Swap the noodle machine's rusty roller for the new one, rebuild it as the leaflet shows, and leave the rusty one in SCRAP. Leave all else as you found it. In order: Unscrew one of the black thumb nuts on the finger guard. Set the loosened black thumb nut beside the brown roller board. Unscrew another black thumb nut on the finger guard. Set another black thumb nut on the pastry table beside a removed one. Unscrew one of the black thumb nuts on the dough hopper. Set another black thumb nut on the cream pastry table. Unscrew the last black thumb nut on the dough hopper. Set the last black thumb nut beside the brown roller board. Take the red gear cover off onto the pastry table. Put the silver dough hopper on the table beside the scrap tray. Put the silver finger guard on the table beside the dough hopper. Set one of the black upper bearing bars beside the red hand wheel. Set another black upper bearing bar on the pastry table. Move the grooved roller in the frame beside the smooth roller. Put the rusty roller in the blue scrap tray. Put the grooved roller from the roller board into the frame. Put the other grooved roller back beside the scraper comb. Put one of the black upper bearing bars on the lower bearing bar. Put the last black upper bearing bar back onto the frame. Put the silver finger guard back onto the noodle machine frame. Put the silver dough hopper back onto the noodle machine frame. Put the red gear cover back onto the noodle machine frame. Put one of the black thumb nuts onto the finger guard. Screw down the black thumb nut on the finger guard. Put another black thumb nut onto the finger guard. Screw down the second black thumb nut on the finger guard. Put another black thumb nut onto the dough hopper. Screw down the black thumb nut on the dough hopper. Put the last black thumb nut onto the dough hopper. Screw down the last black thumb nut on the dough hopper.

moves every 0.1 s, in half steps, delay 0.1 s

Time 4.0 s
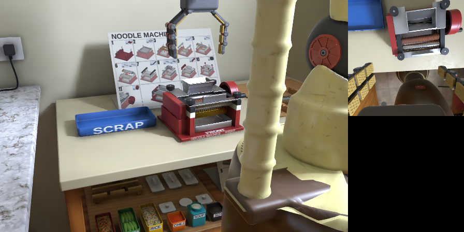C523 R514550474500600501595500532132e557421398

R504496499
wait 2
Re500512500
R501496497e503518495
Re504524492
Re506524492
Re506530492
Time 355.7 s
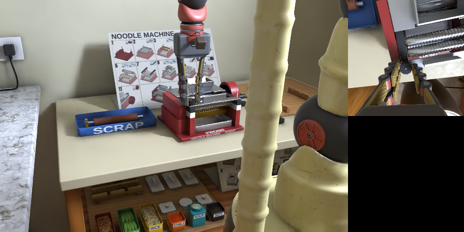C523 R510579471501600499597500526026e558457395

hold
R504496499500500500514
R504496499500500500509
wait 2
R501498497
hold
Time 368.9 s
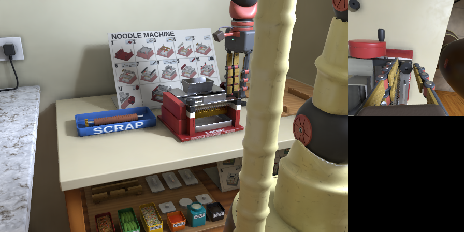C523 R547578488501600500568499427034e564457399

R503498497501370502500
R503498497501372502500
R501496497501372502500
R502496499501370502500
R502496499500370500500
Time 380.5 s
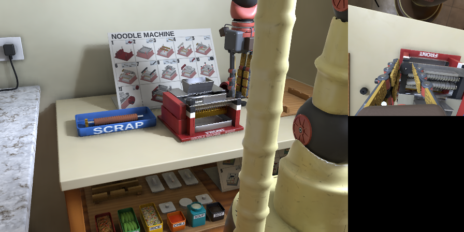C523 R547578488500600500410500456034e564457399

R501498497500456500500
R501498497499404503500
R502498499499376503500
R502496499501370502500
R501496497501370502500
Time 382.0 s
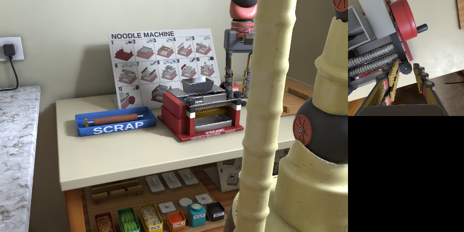C523 R547578487500600500596500529034e564457399

R502498499501370502500
R501498497501370502500
R502498499501372502500
R502498499501372502500
R501496497500370500500
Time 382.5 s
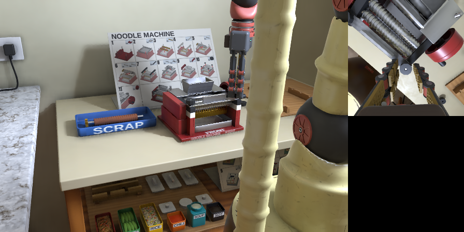C523 R547579488500600500516500599034e564457399

R501496497500370500500
R501496497501370502500
R502498499501370502500
R502498499501370502487
R501498497501370502500
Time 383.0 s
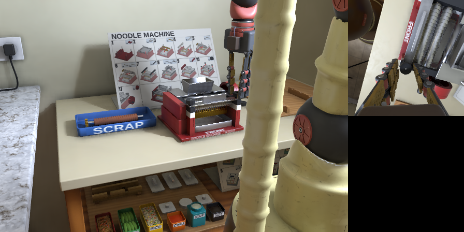C523 R547579488500600500425500566034e564457399

R501496497501380502500
R501496497501420502500
hold
R502498499500494500500
hold
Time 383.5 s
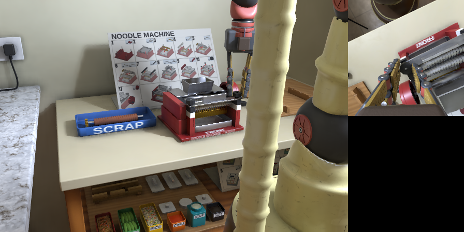C523 R547578487500600500400500502026e564457398

hold
hold
hold
R502498499500550500500
R502498499500600500500
R502498499499628498500
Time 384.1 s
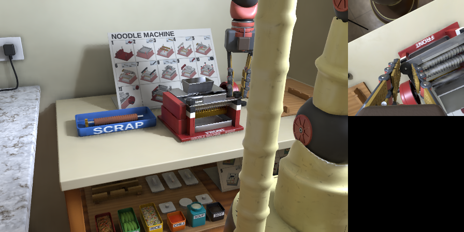C523 R547578487500600500403500523026e564457399

R502498499499630498500
R502498499499630498500
R501498497501630497500
R501498497499630498500
R502498499499630498500
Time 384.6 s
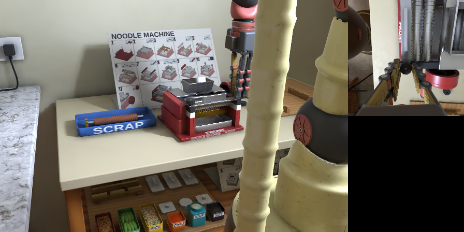C523 R547579487500600501478499598026e564457398

R502498499500630500500
R502498499499630498500
R500498500499630498500
R500498500499628498500
R500498500502628499500
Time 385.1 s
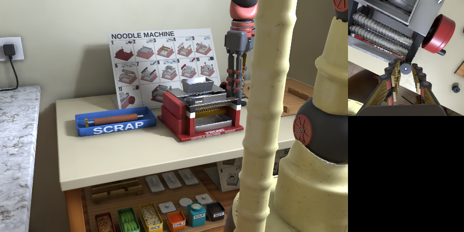C523 R547579487501600500571500570026e564457399

R502498499502630499500
R500498500502630499500
R500498500501630497500
R500498500501630497500
R500498500499630498500
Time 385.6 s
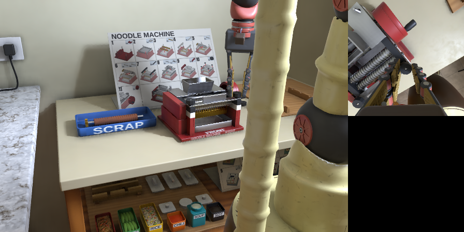C523 R547579487500600500594500467026e564457399

R500498500499630498500
R500498500499630498500
R502498499501630497500
R502498499501630497500
R502498499501630497500
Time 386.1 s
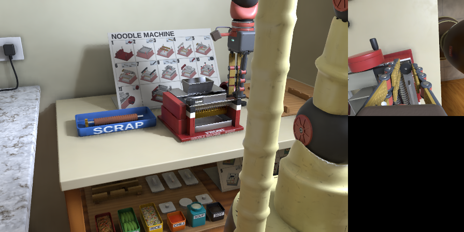C523 R547579487500600499511499401026e564457399

R502498499499630498514
R502498499500630500508
R502498499502622499500
R502498499501580497500
R501498497499526498500
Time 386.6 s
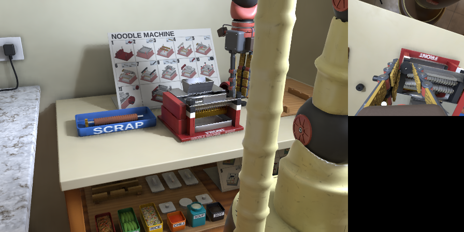C523 R547579488499600500416499446032e564457399

R501496497500456500500
R501496497501404502500
R501496497501376502500
R501498497501370502500
R502498499501370502500
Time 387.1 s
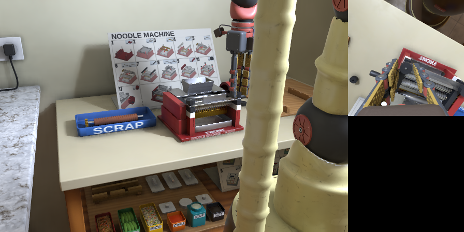C523 R547579488500600500443500418034e564457399

R502498499499370503500
R502496499498370501500
R501498497500370500500
R501498497501370502500
R503498497501370502500
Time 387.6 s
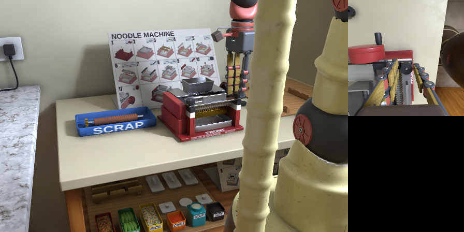C523 R547579488500600500550499413034e564457399

R504496499501370502500
R502496499501370502500
R501496497501372502500
R502498499500372500500
R501498497500370500500
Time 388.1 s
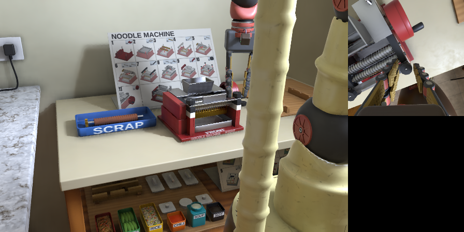C523 R547579487500600500598500518034e564457398

R502498499500370500500
R501496497501370502500
R502496499501370502500
R501496497501370502500
R502498499500370500500
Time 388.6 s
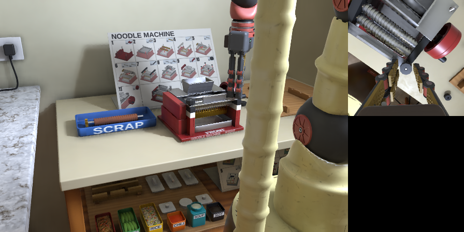C523 R547579487500600500537500593034e564457398

R501498497500370500500
R502498499501370502500
R501498497499372503500
R502496499501372502487
R502496499501370502500
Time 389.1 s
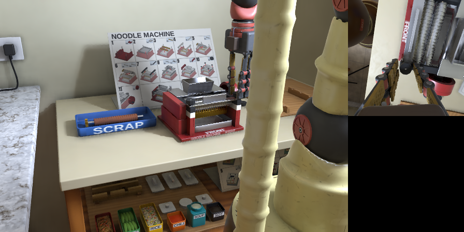C523 R547579487500600500432500574034e564457399

R501496497501378502500
R501498497500420500500
hold
R502498499500494500500
hold
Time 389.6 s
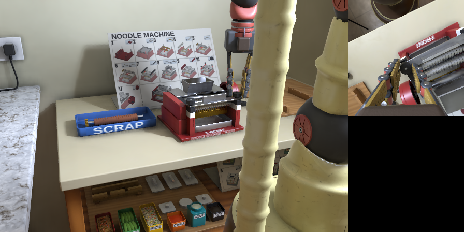C523 R547579488500600500400500503026e564457399

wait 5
R502498499
hold
hold
R502500499500546500500
R502500499500592500500
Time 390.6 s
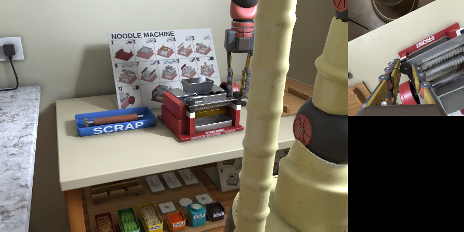C523 R547579488500600500400500504026e564457399

R502500499501618497500
R502500499501620497500
R502500499499620498500
R502500499500620500500
R502500499500620500500
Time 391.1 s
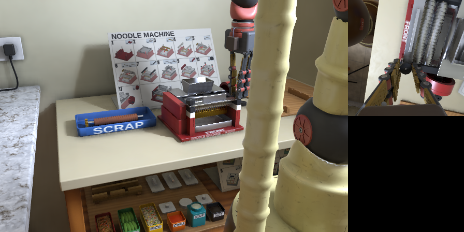C523 R547579488500600500458500591026e564457399

R502500499499620498500
R502500499499620498500
R502500499499616498500
R502500499500600500500
R502500499502584499500
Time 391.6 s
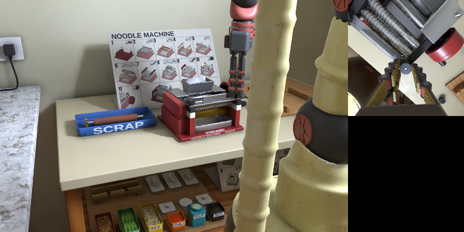C523 R547579487500600500552500586026e564457399

R502500499502572499500
R500500500502570499500
R500500500500568500500
R500500500500568500500
R500500500500568500500
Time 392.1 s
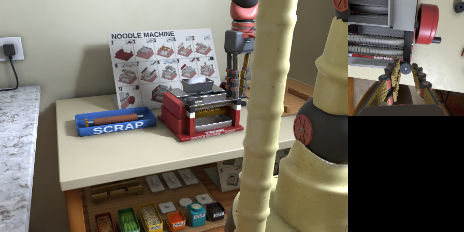C523 R547579487500600500589500547026e564457399

R502500499502570499500
R502500499501570497500
R500500500501570497500
R501498502499568498500
R502498499500568500500
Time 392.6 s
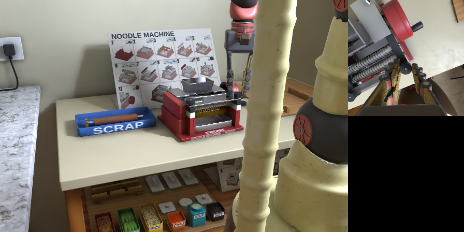C523 R547579487501600499599499484026e564457399

R502498499502570499500
R502498499502568499500
R502498499502552499500
R500498500500536500500
R500498500500526500500
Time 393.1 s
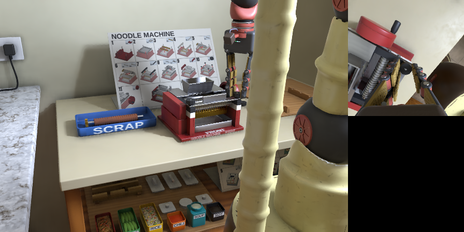C523 R547579487500600500582500442026e564457399

R501498502500524500500
R501498502502524499500
R503498501502524499500
R503498501502524499500
R503498501500524500500
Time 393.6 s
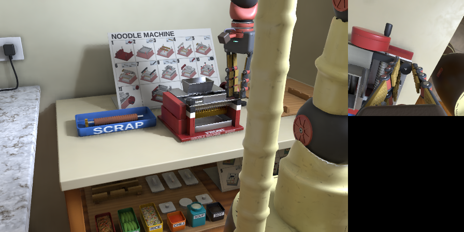C523 R547579487500600499569499427026e564457399

R502498499500496500500
hold
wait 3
R504498499500498500514
R504498499500498500509
hold
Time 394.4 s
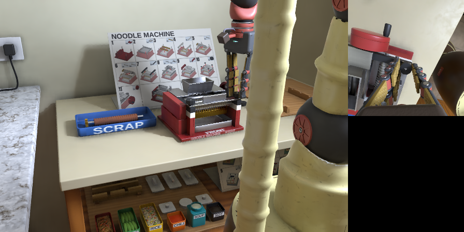C523 R547579487500600499568499427026e564457399

hold
hold
hold
R501496497
hold
hold
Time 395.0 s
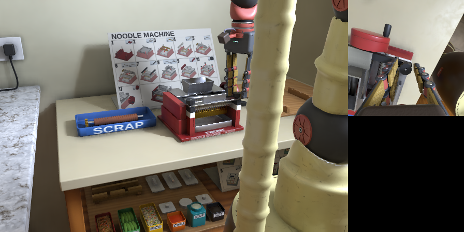C523 R547579487500600499568499427035e564457399

hold
R502478499
R504460499
R520450504501494502500
R545458509501482502500
R575482519500456500500
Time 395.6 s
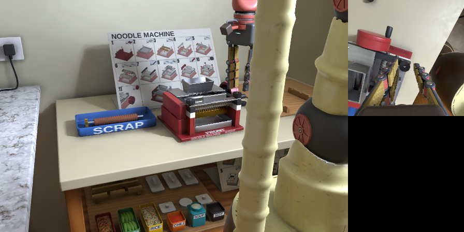C523 R550572488500600499570500429035e565456396

R598510524500432500500
R609534527500414500500
R611544527501406502500
R608552525502402499500
R606554524502402499500
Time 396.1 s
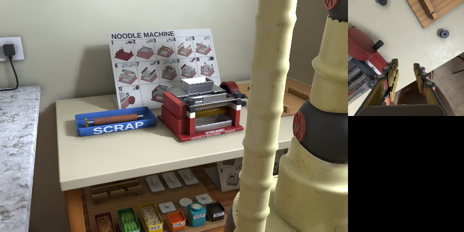C523 R576579495499600499600501494035e570458404

R604558525502402499500
R601560523502404499500
R598562524502414499500
R590560520502430499500
R570550516502456499500
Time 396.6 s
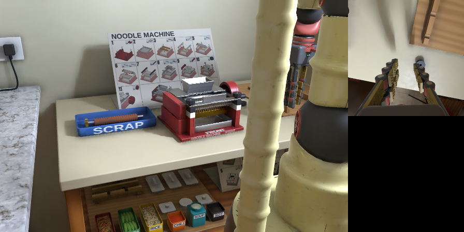C523 R599592500498600499580502560035e577463416

R547538509503478497500
R522518504503492497500
hold
hold
hold
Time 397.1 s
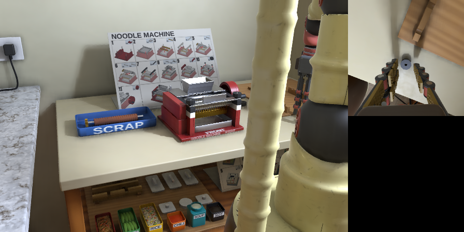C523 R608599502499600500569501572035e583467423

hold
hold
hold
R497496499
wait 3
R497508497
R497520499499502498500
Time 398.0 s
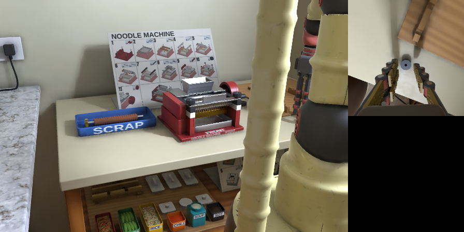C523 R608599502499600500570501572035e582467423

R497528499
R497526499
R499516496
R499504496
hold
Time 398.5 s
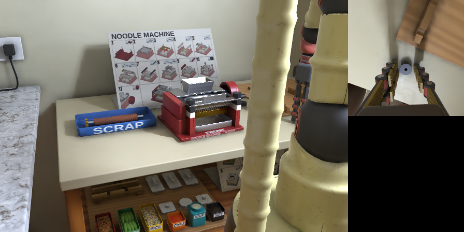C523 R607606502500600499570500571035e583469426

R497496497502500499486
hold
R499496498
hold
hold
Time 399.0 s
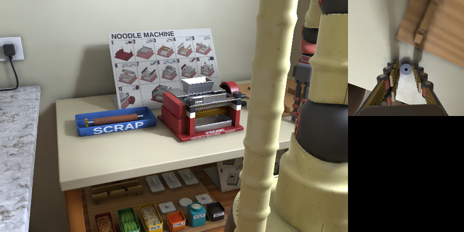C523 R607605502500600500570500571027e583469426

hold
hold
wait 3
R493474498
R482450497500498500500
R458428498500490500500
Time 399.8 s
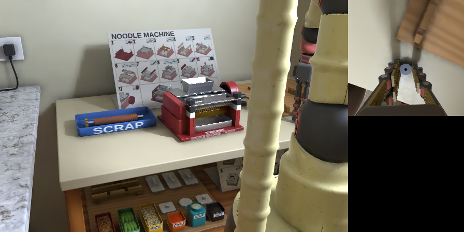C523 R607605502500600500570500571026e583468425

R430424498500482500500
R410424500500470500500
R400428502499460503500
R396436501499450503500
R392440502499446503500
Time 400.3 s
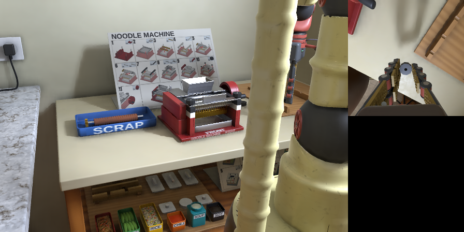C523 R587585503501600500552499586026e573461414

R389444501499444503500
R389448501499444503500
R389452501499444503500
R387454501501446502500
R385456500501446502500
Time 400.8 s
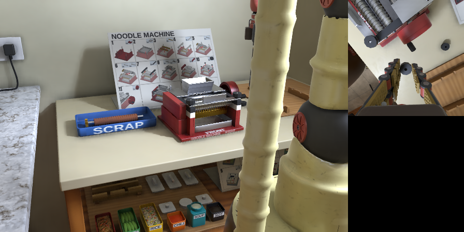C523 R563574504501600500511500599026e567459410

R385460500499444503500
R383464500499444503500
R384470502499444504500
R382472503499446504500
R382478503499446503500
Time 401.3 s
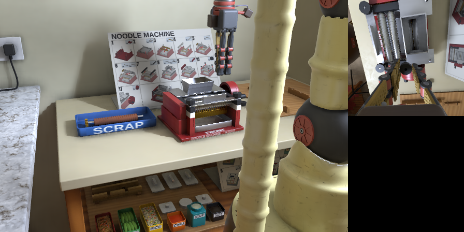C523 R533565505501600500465500594026e559459410

R381488501501448502500
R383498500501452502500
R391518500501464504500
R404538502499474503500
R438552502499486503500
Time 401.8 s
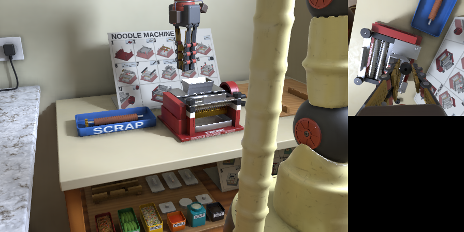C523 R504563506501600500430501572026e549462417

R471548501501492502500
R496528499
hold
R504498499
hold
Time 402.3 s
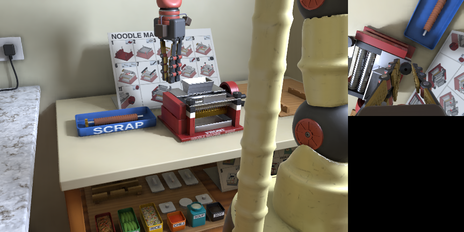C523 R495572506500600500425500566026e544465421

hold
hold
hold
R508496498
hold
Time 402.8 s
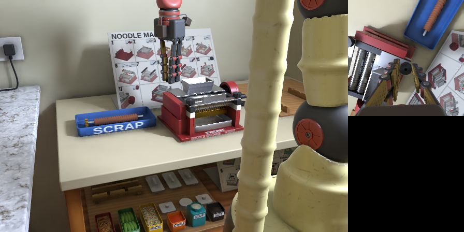C523 R495573506500600500425500566026e544465421

hold
hold
hold
R502498499
R502502499
R502504499
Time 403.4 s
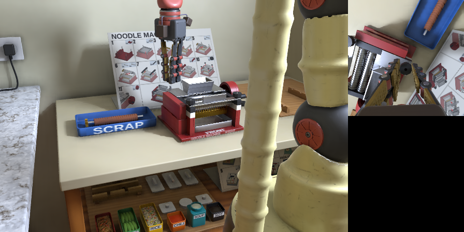C523 R495573506500600500425500566026e544465421

R502504499
R502504499501502502500
R504506499
R503506497
R502506499
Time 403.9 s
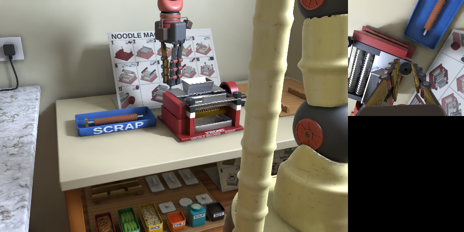C523 R495575506500600500426500567026e544465422

R502508499
R502512499
R502516499
R502498499
hold
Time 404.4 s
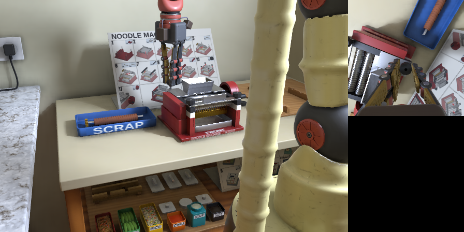C523 R495575506500600500426499567026e543466422

hold
hold
hold
hold
R503498497
hold
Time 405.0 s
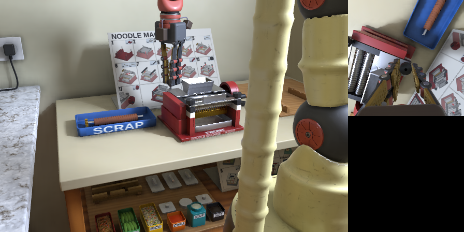C523 R495575507500600500426500567026e544466422

R503500497
R503502497
R502500499
R502498499
R502498499
